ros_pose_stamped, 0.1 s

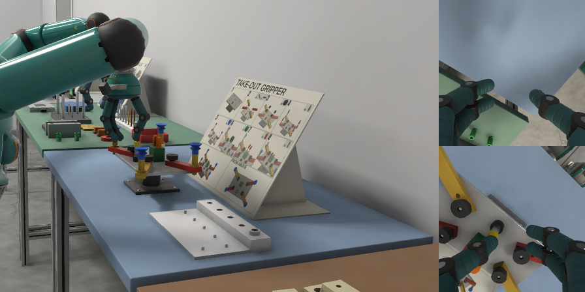R 427 -42 980, 8 -5 -100, -77 63 -10, 33, tips 0 -25 145, 12 25 147, -12 25 147. L 391 335 1005, 0 0 -100, -78 -63 0, 41, tips 0 30 145, 12 -29 146, -12 -29 146. Base. Camera 250 -1367 1217, 29 94 -19, 96 -29 5
right_pose: {position: {x: 0.4270, y: -0.0419, z: 0.9797}, orientation: {x: -0.431, y: 0.901, z: -0.042, w: 0.025}}
right_gripper: {position: 0.0331}
right_thumb: {thumb_x: 0.0000, thumb_y: -0.0253, thumb_z: 0.1446}
right_index: {index_x: 0.0115, index_y: 0.0252, index_z: 0.1467}
right_middle: {middle_x: -0.0115, middle_y: 0.0248, middle_z: 0.1467}
left_pose: {position: {x: 0.3908, y: 0.3346, z: 1.0052}, orientation: {x: -0.902, y: 0.432, z: 0.002, w: 0.000}}
left_gripper: {position: 0.0414}
left_thumb: {thumb_x: 0.0000, thumb_y: 0.0298, thumb_z: 0.1453}
left_index: {index_x: 0.0115, index_y: -0.0288, index_z: 0.1462}
left_middle: {middle_x: -0.0115, middle_y: -0.0285, middle_z: 0.1464}
base: {forward: 0.0000, left: 0.0000, turn_left: 0.000}

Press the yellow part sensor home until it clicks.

right_pose: {position: {x: 0.4273, y: -0.0432, z: 0.9665}, orientation: {x: -0.431, y: 0.901, z: -0.038, w: 0.019}}
right_gripper: {position: 0.0341}
right_thumb: {thumb_x: 0.0000, thumb_y: -0.0261, thumb_z: 0.1454}
right_index: {index_x: 0.0115, index_y: 0.0255, index_z: 0.1466}
right_middle: {middle_x: -0.0115, middle_y: 0.0249, middle_z: 0.1467}
left_pose: {position: {x: 0.3918, y: 0.3346, z: 1.0048}, orientation: {x: -0.902, y: 0.432, z: 0.002, w: 0.000}}
left_gripper: {position: 0.0412}
left_thumb: {thumb_x: 0.0000, thumb_y: 0.0293, thumb_z: 0.1458}
left_index: {index_x: 0.0115, index_y: -0.0290, index_z: 0.1462}
left_middle: {middle_x: -0.0115, middle_y: -0.0279, middle_z: 0.1467}
base: {forward: 0.0001, left: 0.0001, turn_left: 0.000}
